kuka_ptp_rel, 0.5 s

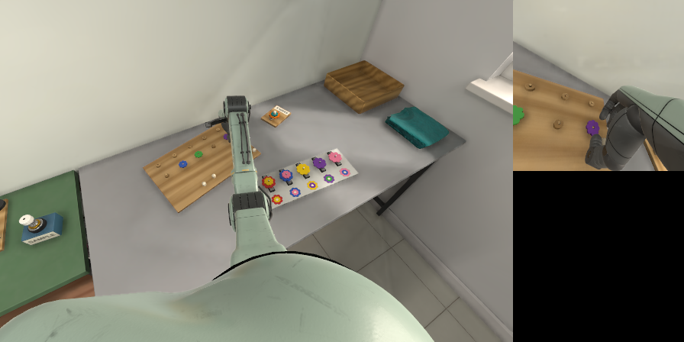R joints -32 40 68 6 -72 -10, 689 427 38, -1 0 -100, 75 66 -1, 20, tips 22 29 129, 23 84 130, 8 53 89, -13 49 79. Torso joints 570. Base. Head 24 54. Camera 97 30 740, 54 24 -81, 41 -91 0

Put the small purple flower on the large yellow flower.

PTP_REL {A1 -0.22, A2 0.23, A3 -0.71, A4 -0.41, A5 0.54, A6 0.56}
GRIP(20.2)
